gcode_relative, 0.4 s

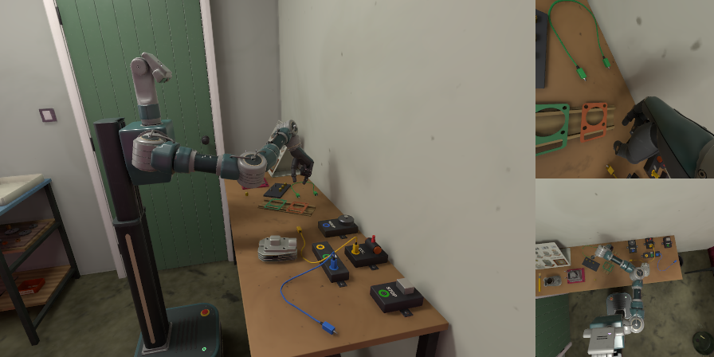R 618 -27 138, -27 -43 -86, 91 17 -37, 18, tips 15 23 124, 15 70 125, 6 43 74, -10 40 66, -21 39 60. Base. Camera 292 -1148 581, 15 93 -35, 98 -18 -5

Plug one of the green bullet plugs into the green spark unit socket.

G91 G1 X9.8 Y90.0 Z-9.8 A-0.2 B-6.7 C-3.7 S17.8
